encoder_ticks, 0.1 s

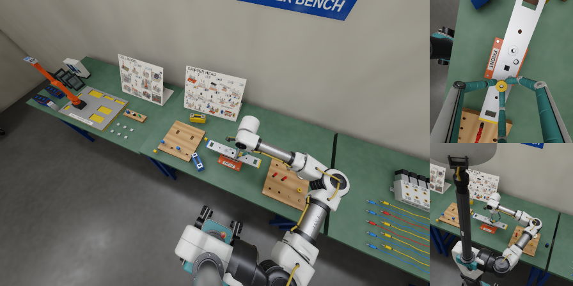R joints 97 20 -84 110 94 -96 102, 519 45 113, 0 0 -100, 98 -20 0, 21, tips 0 -17 198, 17 7 199, -13 10 199. Torso joints 287. Base. Camera 115 21 973, 43 20 -88, 41 -91 0
3154,2278,1088,3302,3118,960,3207,21,0,-17,198,17,7,199,-13,10,199,287,0,0,2048

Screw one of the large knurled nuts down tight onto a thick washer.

3156,2277,1088,3302,3120,960,3237,23,0,8,189,-23,-3,182,13,-20,183,287,0,0,2048
